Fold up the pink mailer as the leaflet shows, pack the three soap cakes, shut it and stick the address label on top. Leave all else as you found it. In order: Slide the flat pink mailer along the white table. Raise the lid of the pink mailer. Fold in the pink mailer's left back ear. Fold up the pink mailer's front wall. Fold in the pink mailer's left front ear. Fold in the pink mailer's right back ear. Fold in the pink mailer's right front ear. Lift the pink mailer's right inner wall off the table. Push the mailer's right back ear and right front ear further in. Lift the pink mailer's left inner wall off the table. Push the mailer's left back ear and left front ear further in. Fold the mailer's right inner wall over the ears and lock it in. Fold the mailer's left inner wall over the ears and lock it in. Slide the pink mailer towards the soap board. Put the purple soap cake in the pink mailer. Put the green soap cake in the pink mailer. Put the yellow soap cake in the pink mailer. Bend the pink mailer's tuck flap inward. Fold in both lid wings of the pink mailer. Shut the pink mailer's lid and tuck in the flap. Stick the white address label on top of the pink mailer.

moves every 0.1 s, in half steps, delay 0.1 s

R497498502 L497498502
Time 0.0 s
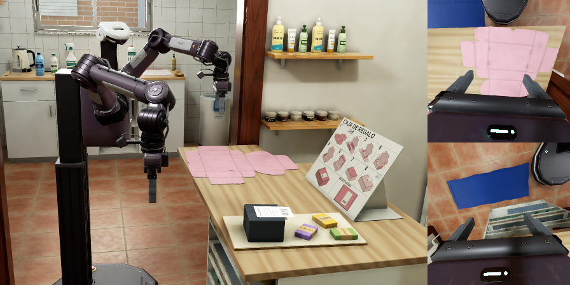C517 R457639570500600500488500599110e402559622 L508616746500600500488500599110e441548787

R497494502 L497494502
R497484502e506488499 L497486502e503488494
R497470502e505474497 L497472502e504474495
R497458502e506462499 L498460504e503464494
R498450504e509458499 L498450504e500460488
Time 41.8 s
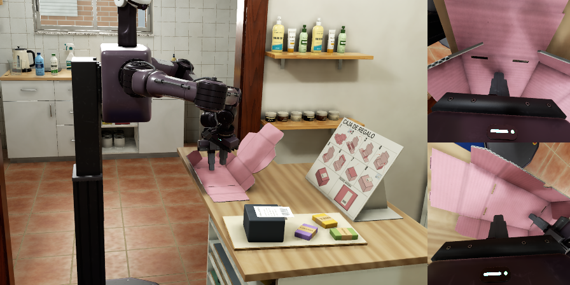C517 R514656692495596526430478568000e495572606 L502679734506596473597500523000e464583812

R545492446523474500500
R552500442523474496500
R554502441524474493500
R553500444524474493500
R552502447524474493500
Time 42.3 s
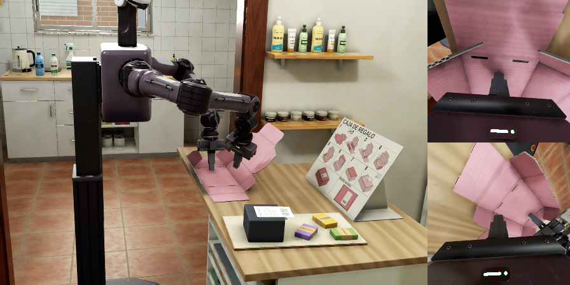C517 R528654676489588546416467542000e484573594 L502679734506596473597500523000e464583812

R550508459522476494500
R550514474519478496500
R553526495514478504500
R555540515509478508500
R552544526508480509500e579510597
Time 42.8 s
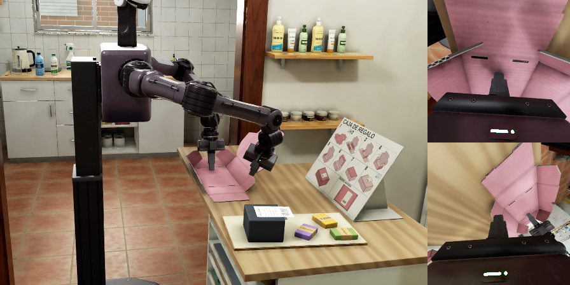C517 R541659670479580556409462519000e489574599 L502679734506596474597500523000e464583812

R547542526506482510500e575510614
R545538522508484509500e564522627
R535536521507486508500e548530627
R524530521504488507500e529530610
R500522523503492505500e515526565 L500520500
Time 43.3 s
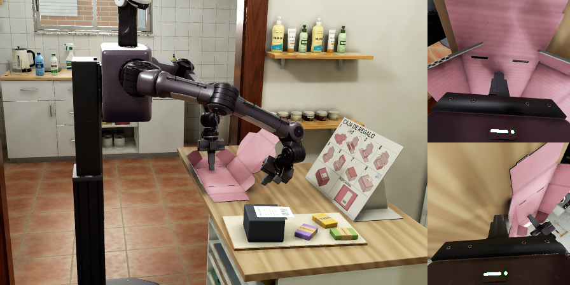C517 R553671678461572557412452500000e508581636 L502679734506596473597500523000e464583812

R474524527501494506500e502522527
R457528529501494506500e498520508
R456526528501494506500e499518505
R475516517e499510503
R491506505
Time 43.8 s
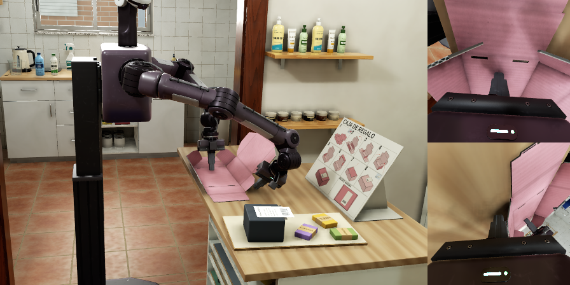C517 R545677684454570555415448494000e508585639 L502679734506596473597500523000e464583812

hold
hold
R487488494501498497500
R474478487502498492500
R471474486505498485500
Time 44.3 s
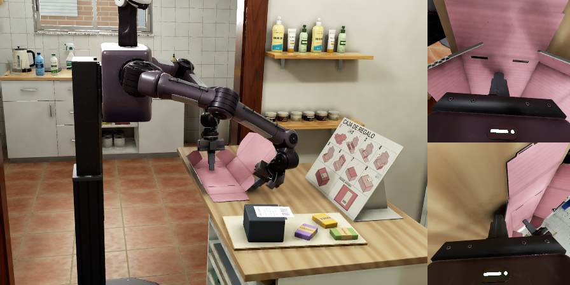C517 R542675684455570555414449494000e508584636 L502679734506596473597500523000e464583812

R472476491507498480500
R472476500509500476500
R473476506510500473500
R474476511507498473500
R474478515507498473500
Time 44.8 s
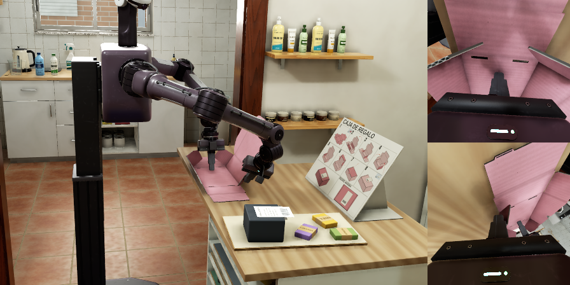C517 R534668683472575560404473490000e495581606 L502679734506596473597500523000e464583812

R475482521507498473500
R476484526507498473500
R478488529507500473500
R481490532507500473500
R484494532507498473500
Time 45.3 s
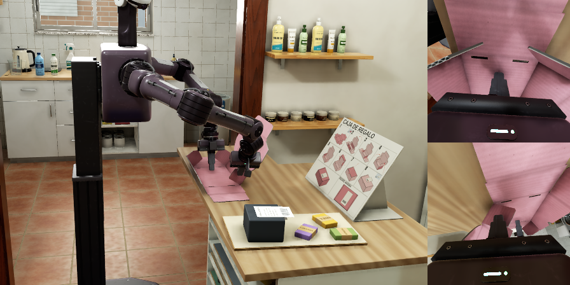C517 R528664690493576565401500488000e485580596 L502679734506596473597500523000e464583812

R488498535506498471500
R494502534503498477500
R497502532503496485500
R500502523502496492500
R498502517501496497500
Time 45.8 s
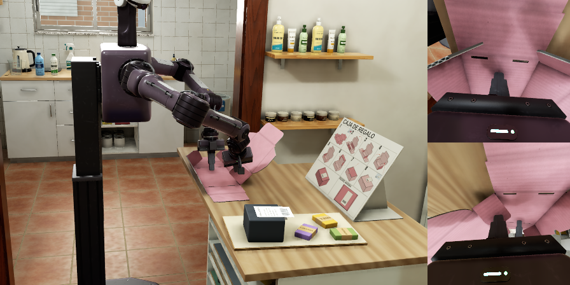C517 R526664697504573568403519486000e483582595 L502679734506596473597500523000e464583812

R495502507499496498500
R492498498
R484496488500498500500
R476494482499496498500
R459490473496492498500
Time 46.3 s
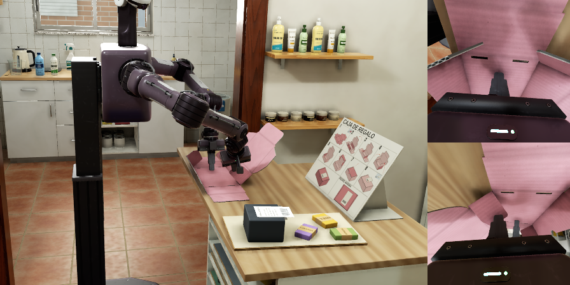C517 R523664697503574567404520482000e481581593 L502679734506596473597500523000e464583812

R447486464496492498500
R450486457498490497500
R460490454498490497500
R469494442497488495500
R471496429495486491500
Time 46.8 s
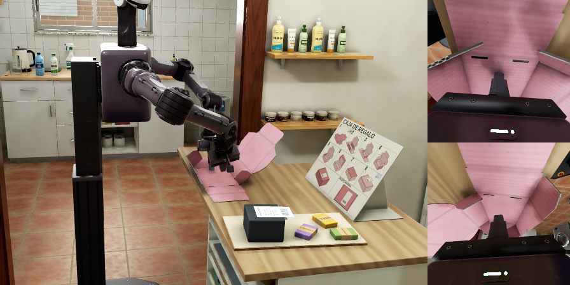C517 R511661684500576565407524473000e468576584 L502679734506596473597500523000e464583812

R470496420496484489500
R472496419497482490500
R474500434498486492500
R477504456499490494500
R473508474500490496500
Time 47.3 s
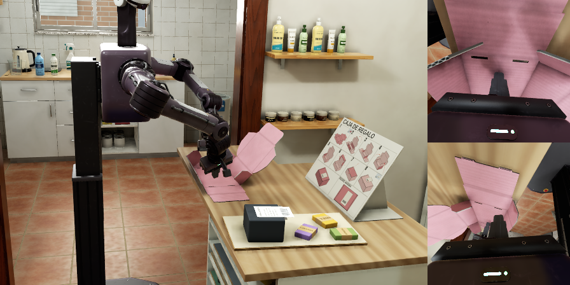C517 R503660665499577563414531460000e452570579 L502679734506596473597500523000e464583811

R467512482501492495500
R455520487503492494500
R447526492505490493500e469498495
R452524497504492495500
R465518504504494495500
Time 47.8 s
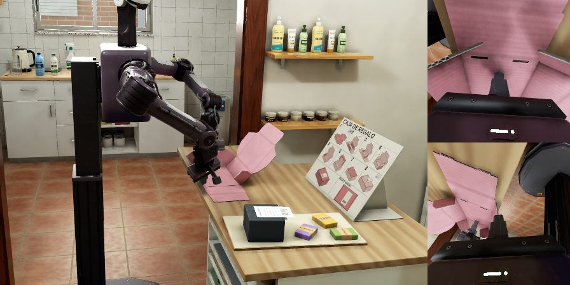C517 R492665661498576565419537454000e446569578 L502679734506596473597500523000e464583811

R476518511502496496500
R486520520501498495500
R495522531501500495500
R501524538501502495500
R503520533
